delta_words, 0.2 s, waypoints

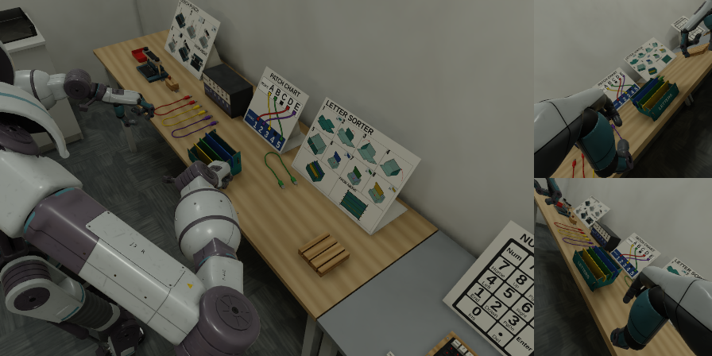R -149 919 864, 6 99 16, 36 -17 92, 38, tips 21 18 153, 21 98 155, 9 55 93. L -469 890 1198, 30 95 7, -92 31 -23, 16, tips 24 -32 133, 25 -84 135, 9 -54 93. Base. Camera 1052, 0 70 71, 100 0 0

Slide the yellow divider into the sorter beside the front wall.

done
